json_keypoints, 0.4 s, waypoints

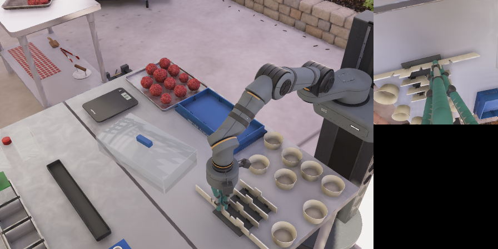R 679 -23 40, 0 0 -100, 52 -85 0, 10. Base. Camera 1218 541 1092, -44 -60 -66, -78 62 -5
{"arm": {"points": [678.5, -22.9, 160.4, 670.8, -10.0, 40.4, 686.3, -35.5, 40.4]}, "base": [0.0, 0.0, 0.000]}

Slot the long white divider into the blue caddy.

{"arm": {"points": [678.9, -22.9, 169.1, 671.6, -11.4, 49.1, 685.6, -34.4, 49.0]}}
